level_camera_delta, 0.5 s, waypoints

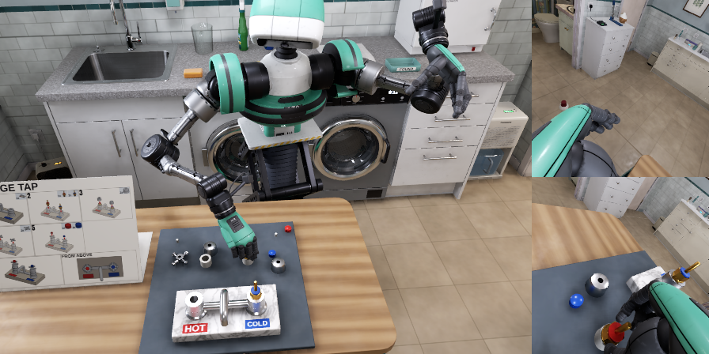R -59 867 739, 7 100 6, 61 1 -80, 18, tips 15 24 124, 16 69 125, 6 44 74, -10 40 66, -21 40 59. L 386 442 829, -50 63 -60, -84 -19 50, 96, tips 15 12 123, 21 -106 124, 4 -106 125, -13 -107 122, -28 -104 102. Base. Camera 923, -1 63 78, 100 1 0

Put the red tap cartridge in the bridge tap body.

R500502500500500500492t500506499i500491500m501500500r500500500l500500500 L499501500500500500500 B500500500
